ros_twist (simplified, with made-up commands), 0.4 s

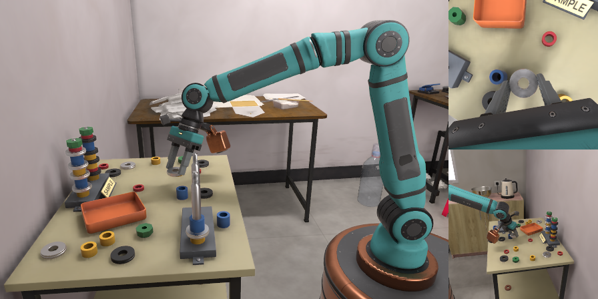R 823 45 69, 31 31 -90, 70 -71 0, 51. Camera 669 1002 489, 0 -94 -35, -100 0 -1

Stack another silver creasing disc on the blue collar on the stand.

twist: {linear: {x: -0.047, y: 0.155, z: 0.173}, angular: {x: 0.00, y: 0.00, z: 0.00}}
gripper: {position: 0.041}
